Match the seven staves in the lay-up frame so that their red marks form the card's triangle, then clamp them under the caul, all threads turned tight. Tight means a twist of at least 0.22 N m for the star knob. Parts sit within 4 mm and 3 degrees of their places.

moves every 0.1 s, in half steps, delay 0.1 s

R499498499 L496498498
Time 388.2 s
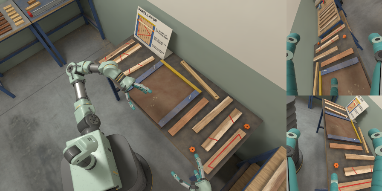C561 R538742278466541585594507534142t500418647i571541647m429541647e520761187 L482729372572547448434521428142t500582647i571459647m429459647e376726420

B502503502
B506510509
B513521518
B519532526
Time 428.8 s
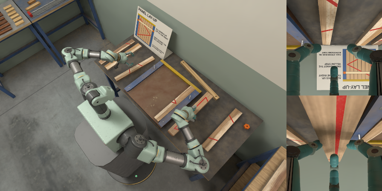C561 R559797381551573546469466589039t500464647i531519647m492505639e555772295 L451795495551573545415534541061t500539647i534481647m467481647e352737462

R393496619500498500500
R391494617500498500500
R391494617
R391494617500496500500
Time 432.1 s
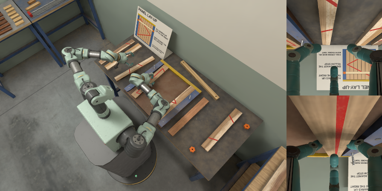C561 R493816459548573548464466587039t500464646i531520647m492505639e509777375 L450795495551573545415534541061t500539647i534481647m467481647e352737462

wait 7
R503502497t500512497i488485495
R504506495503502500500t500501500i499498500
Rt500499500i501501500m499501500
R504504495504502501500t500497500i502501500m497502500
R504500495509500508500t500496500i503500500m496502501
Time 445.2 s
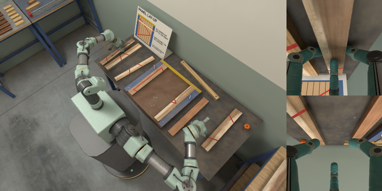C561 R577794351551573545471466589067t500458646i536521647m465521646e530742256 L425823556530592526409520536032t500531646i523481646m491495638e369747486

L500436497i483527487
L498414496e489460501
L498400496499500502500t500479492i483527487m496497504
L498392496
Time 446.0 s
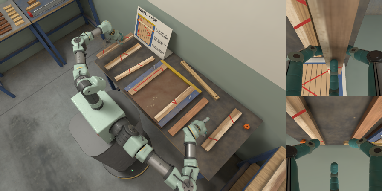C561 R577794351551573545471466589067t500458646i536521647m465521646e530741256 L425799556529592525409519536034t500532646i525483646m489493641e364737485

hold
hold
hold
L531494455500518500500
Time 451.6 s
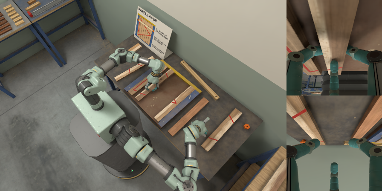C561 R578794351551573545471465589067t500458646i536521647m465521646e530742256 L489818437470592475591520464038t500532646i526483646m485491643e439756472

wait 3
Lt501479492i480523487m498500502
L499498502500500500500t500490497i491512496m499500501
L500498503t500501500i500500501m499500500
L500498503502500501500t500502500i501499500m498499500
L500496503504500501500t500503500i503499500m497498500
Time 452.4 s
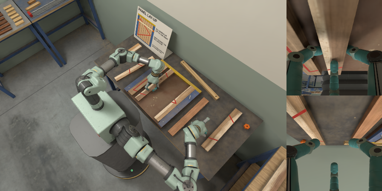C561 R578794351551573545471465589067t500458646i536521647m465521646e530742256 L489818437470592475591520464040t500534647i526481647m484491643e439756472

L507494504512500508500t500503500i504499499m496498500
L515490508521500516500t500505500i505499500m489494502
L525488511529500525500i504500500m488493503
L531486514533500529500t500501500m489493503
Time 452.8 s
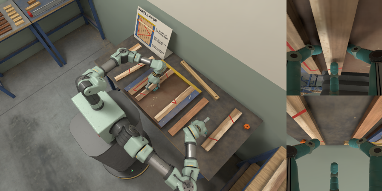C561 R578794351551573545471466589067t500458646i536521647m465521646e530742256 L491817439463591482589529466053t500539647i531480647m475486644e445752468

L521488518529500525500t500498500i501501500
L509490524522500517500m496498501
L491492529m498499501
L479496532
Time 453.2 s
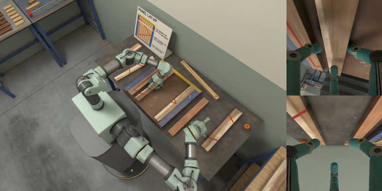C561 R578794350551573545471465589067t500458646i536521647m465521646e530742256 L494816441453588494585543471058t500538647i532481647m469482646e453748462

L474496536
L474498533
L482498524
L488496514
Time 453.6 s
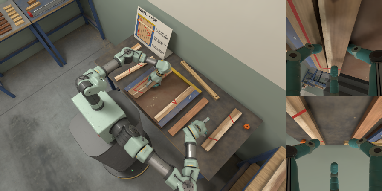C561 R578794351551573545471465589067t500458646i536521647m465521646e530742256 L490816447453588495585544472058t500538647i532481647m468482647e451747464

L496482502495500496500
L498468496491500492500
L500450494482500484500t500498500
L495440493474500478500
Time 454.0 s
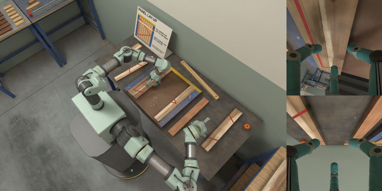C561 R578794351551573545471465589067t500458646i536521647m465521646e530742256 L490813447455589493586541471058t500538647i532481647m468482647e449746466

L493434496468500472500
L491434498468500472500
L494450498476500479500
L496470499
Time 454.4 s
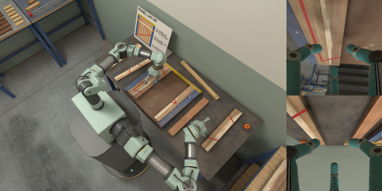C561 R578794351551573545471465589067t500458646i536521647m465521646e530742256 L490804446467592479591524465058t500537647i532481647m468482647e441744473

Lt500501500
hold
hold
hold
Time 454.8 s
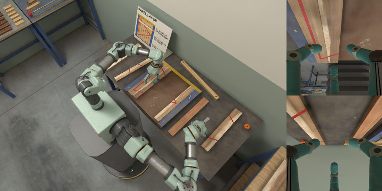C561 R578794351551573545471465589067t500458646i536521647m465521646e530742256 L490802446470592475591520464058t500537647i532481647m468482647e438743475

hold
hold
L496498502
L496498502
hold
L494498500
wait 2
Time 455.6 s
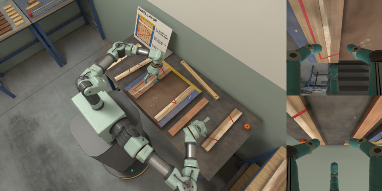C561 R578794351551573545471465589067t500458646i536521647m465521646e530742256 L490802446470592475591520464058t500538647i532481647m468482647e438743475

hold
R540514503500498500500t500497500i503502499m496502500 L483496517511474496500
R584532507t500496500 L467492535521446494500
R621546511500496497500t500496500i503502500m496502500 L454490550532422491500
R635548513 L448490556535414491500
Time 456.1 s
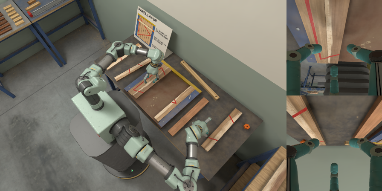C561 R585797351551573546470465589073t500456646i538522646m462522646e532746259 L487802449475594477596520480058t500538647i532481647m468482647e431742479

R637548511 L448490556535412488500
R635546510501498496500 L448490556533410487500
R627546510 L450490554532410485500
R612542508 L448490553527408484500
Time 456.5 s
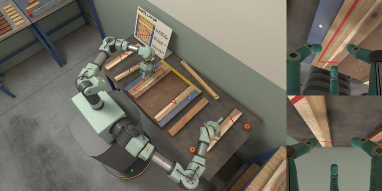C561 R604804353551573546468466588076t500454646i540523647m460523646e536753266 L481801457489598486596514524058t500538647i532481647m468482647e420738484

R578530508 L448490553523408483500
L447490554518408479500
R514504502 L447492554517408475500
L447490554514408472500
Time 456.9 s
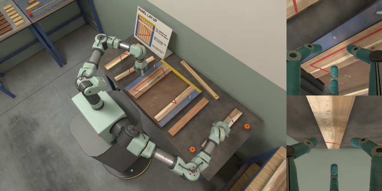C561 R619811354551572547467466588076t500454646i540523647m460523646e540760276 L473799467504600499569498572058t500538647i532481647m468482647e401734488

L448492553512410471500
R497496500500500500500 L450492554509410468500
L450492554506410466500
L450492554502410462500
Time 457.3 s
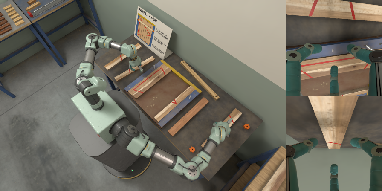C561 R619810354551572547467466588076t500454646i540523647m460523646e540760276 L467798475516598510531486594058t500538647i532481647m468482647e390734489

L448492553499412459500
L448492553496414456500
L447492554494416455500
L448492556493418454500
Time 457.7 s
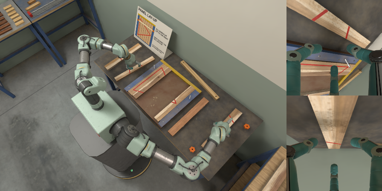C561 R619810355551572547467466588076t500454646i540523647m460523646e540760276 L459798484529593521481484597058t500538647i532481647m468482647e374736488

L446492559491420452500
R498498499 L445492563490422451500
L442490566488428450500
L439490569485432450500
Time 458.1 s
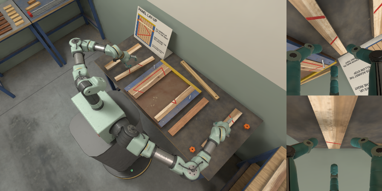C561 R619810354551572547467466588076t500454646i540523647m460523646e540760277 L452796493540586532439499579058t500538647i532481647m468482647e359738483

L435490571484434449500
L436490569483440450500
L452492551488456463500
hold
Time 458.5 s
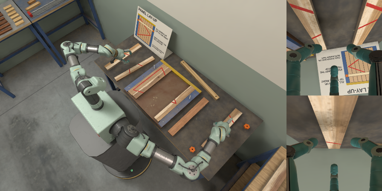C561 R619810354551572547467466588076t500454646i540523647m460523646e540760277 L441795506549576543417527548058t500538647i532481647m468482647e342738475

hold
hold
hold
hold
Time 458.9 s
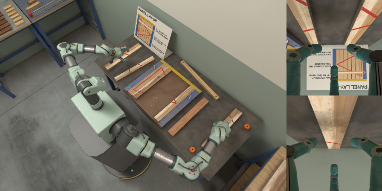C561 R619810354551572547467466588076t500454646i540523647m460523646e540760277 L440794509551573545415534541058t500538647i532481647m468482647e341737475

hold
hold
R497496500
R497496500 L500498497
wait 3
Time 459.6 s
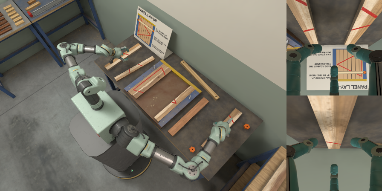C561 R619810355551572547467466588076t500454646i540523647m460523646e540760277 L440795508551573545415533541058t500538647i532481647m468482647e341737475

hold
R497518497
R498538499
R498550499
R498546499
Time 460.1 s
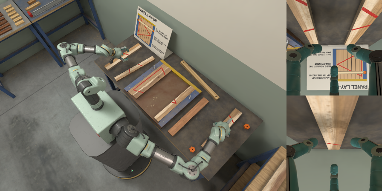C561 R619813355551572547467466588076t500454646i540523647m460523646e540761277 L440795508551573545415533541058t500538647i532481647m468482647e341737475

R498540499
R496534499
R497522500
hold
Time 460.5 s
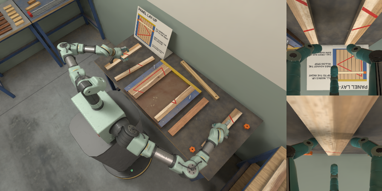C561 R619820355551572547467466588076t500454646i540523647m460523646e539765279 L440795508551573545415533541058t500538647i532481647m468482647e341738475

hold
hold
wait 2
Rt500508500i493495500m507496500
R498500499t500512500i490493500m510494500
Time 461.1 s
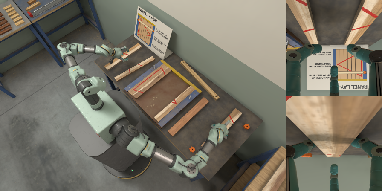C561 R619821355551572547467466588075t500455646i539523647m460523646e539765279 L440795508551573545415534541058t500538647i532481647m468482647e341737475

Rt500508500i490493499m510494500
R497498500503498500500t500502499i496497498m503498499
R497498500t500508497i487491495m509495496
Rt500517495i478486492m517490493
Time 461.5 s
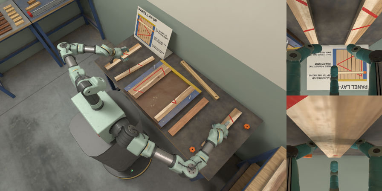C561 R619822355551572548467465588060t500460646i534521646m470517645e539765279 L440795508551573545415533541058t500538647i532481647m468482647e341738475

R498492499500500500500t500519494i477485491m518490492
R498482499t500522494i476482490m516491494
R498458499t500522494i478478490m509495497
R498428499i482476491m504498500
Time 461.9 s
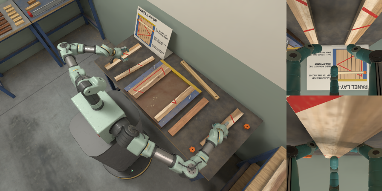C561 R619821355551572548467465588042t500462646i527525645m488507638e539765279 L440795508551573545415533541058t500538647i532481647m468482647e341738475

R497400497i484474491
R494378498
R489368491i484472490
R481366486
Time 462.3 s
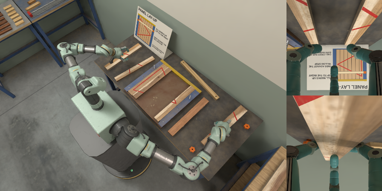C561 R619807354551572548467465588041t500462646i527524646m491506639e540760276 L440794508551573545415533541058t500538647i532481647m468482647e340737475

R479388482
R483424485i484473490
hold
hold
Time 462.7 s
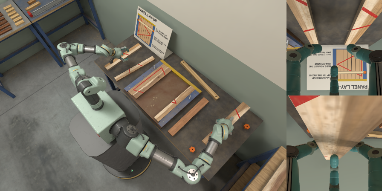C561 R616791352551572548467465588041t500462646i528523646m491506639e539752272 L440794508551573545415533541058t500538647i532481647m468482647e341737475

R497494500i484472490
hold
hold
hold
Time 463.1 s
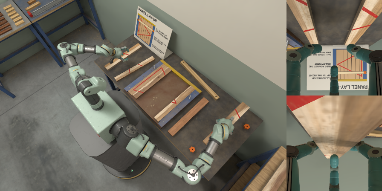C561 R617790352551572548467465588041t500462646i529522646m491506639e539751271 L440795508551573545415533541058t500538647i532481647m468482647e341738475

R466510523i484472490
R434522548
R405534571
R395532580
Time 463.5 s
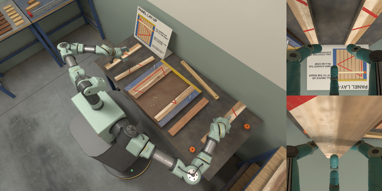C561 R611793356551572548467465588042t500462646i531521647m491506639e539752271 L440794508551573545415533541058t500538647i532481647m468482647e341737475

R386524587
R380514591
R374506594
R370500596
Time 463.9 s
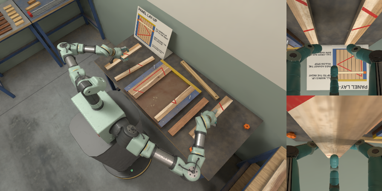C561 R594797370551572547467465588042t500462646i532521647m491506639e540757275 L440795508551573545415533541058t500538647i532481647m468482647e341737475

R369496598
R369494598
R369494598
R369496598
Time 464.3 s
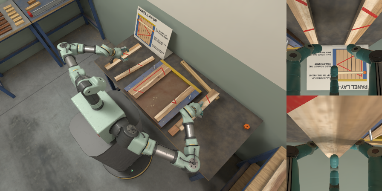C561 R574797385551572547467465588042t500462646i532521647m491506639e542764286 L440795508551573545415533541058t500538647i532481647m468482647e341738475

R369496598
R369494598t499522493i482473489
R367494596
R369494598
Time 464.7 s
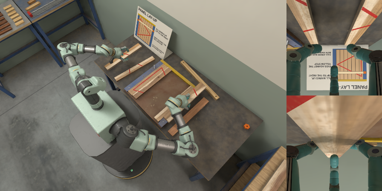C561 R551797403551572548467465588043t500462646i533521647m491506639e544774311 L440795508551573545415533541058t500538647i532481647m468482647e341737475

R367496596
R370494596
R371496595
R376500593
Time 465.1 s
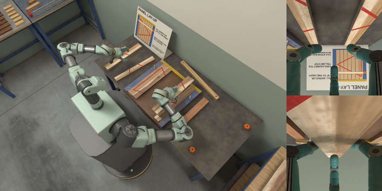C561 R533798417551572548467465588043t500462646i533520647m491506639e540778330 L439795509551573545415534541058t500538647i532481647m468482647e341737475

R389516584
R405536571502500501500
R423556560
R437570551
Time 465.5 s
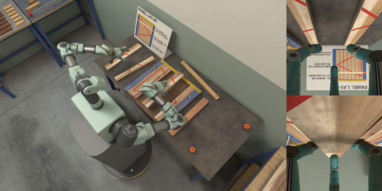C561 R515802432551572547467465588043t500462646i533520647m491506639e529783354 L439795509551573545415534541058t500538647i532481647m468482647e341737475

R454570540
R469564529
R484554518
R494544510
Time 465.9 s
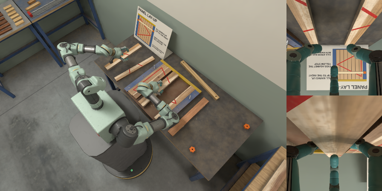C561 R509812437551572547467465588043t500462646i533520647m491506639e523788357 L439795508551573545415534541058t500538647i532481647m468482647e341737475

R503528508
R510514506e509488502
R510502506
hold
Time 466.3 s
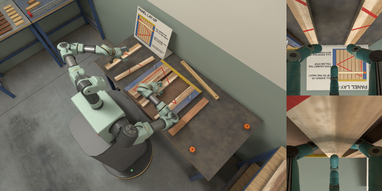C561 R510817439551572548467465588043t500462646i533520647m491506639e523789357 L439795508551573545415534541058t500538647i532481647m468482647e341737475

hold
hold
hold
R500496497
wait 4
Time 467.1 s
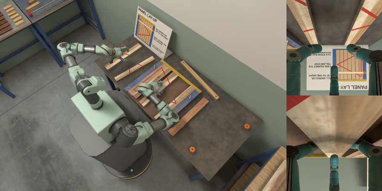C561 R510817440550572548467465588043t500461647i533520647m491506639e524787357 L439795508551573545415534541058t500538647i532481647m468482647e341738475

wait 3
R500498497t499516496i485481494
Rt500505499i496494499
R501498496502500501500t500499500i501500500m499500500
R501498496503500503500t500498500i502501500m498501500
R502494494509500508500t500497500i503501500m496502501
R504492493515500513500t500495500i503501500m494504502
R505486491523500520500t500491500i506502500m480512506
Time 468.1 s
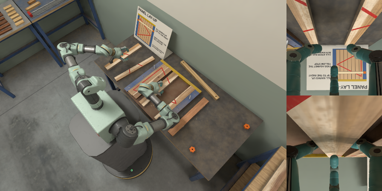C561 R510817439549572550468462587048t500460646i536522647m488507639e525787355 L439795509551573545415534541058t500538647i532481647m468482647e341737475

R506484490527500524500t500490500i506502499m478513506
R501484496526500522500t500490500i503500499m481511505
R495488506520500517500t500492500i498499499m488506502
R485494517m494503501
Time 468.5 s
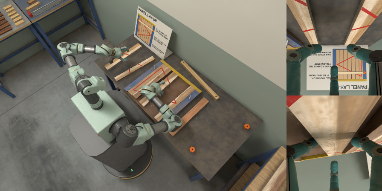C561 R511815439542570558472449582071t500453646i541524647m469518645e528787350 L439795508551573545415534541058t500538647i532481647m468482647e341737475

R479498524
R476500527t500497501m498501501
R476500527t500499501
R483502520
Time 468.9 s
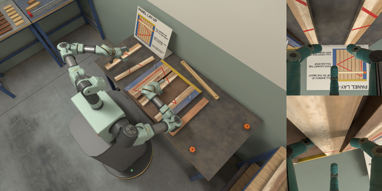C561 R509814442539569561474445579076t500449646i538523646m463521646e527788351 L439795508551573545415534541058t500538647i532481647m468482647e341737475

R489500512t500500501
R497488500498500499500t500501501
R501474493494500495500e505482515
R502454491486500488500t500501500
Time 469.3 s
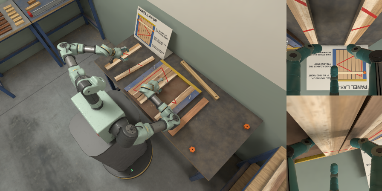C561 R507814445539569560474445580076t500450647i538523646m462522647e525788354 L439795508551573545415534541058t500538647i532481647m468482647e341738475

R499438492480500480500t500503500
R497430495474500478500t500505499
R495432496473500476500
R497448497480500483500t500503500
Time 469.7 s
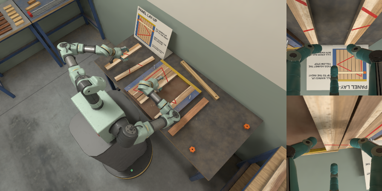C561 R507805443546571553469457585074t500453647i538523646m462522647e524782363 L439795508551573545415534541058t500538647i532481647m468482647e341737475

R497468497t500502500
Rt500501500
hold
hold
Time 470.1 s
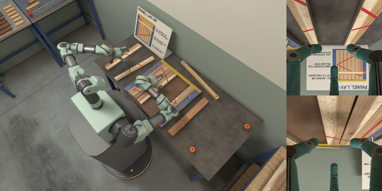C561 R507800443550572548467465588072t500456647i538523646m462522647e522781366 L439795509551573545415534541058t500538647i532481647m468482647e341737475

hold
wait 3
R501498496
hold
hold
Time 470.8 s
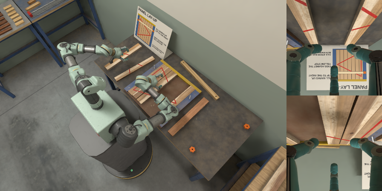C561 R507800443550572548467465588072t500456647i538523646m462522647e522781366 L439795509551573545415534541058t500538647i532481647m468482647e341737475

hold
hold
R533502460498500499500t500502499i498498500m503498499
R567508421t500509498i489493498m511494497
R598514389497502500500t500503500i496497500m504498500
